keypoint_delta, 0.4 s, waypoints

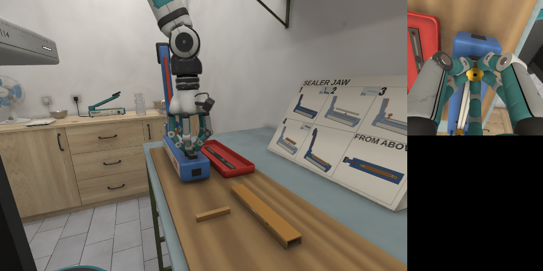R -40 162 508, 0 100 0, -91 0 40, 19, tips 0 -18 146, 17 -5 145, 10 14 145, -10 14 145, -17 -6 145. Camera 266, -1 25 97, 100 4 0

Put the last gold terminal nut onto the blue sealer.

R500504500478500497521500504t500509495i487503493m494490494r507489493l512505493
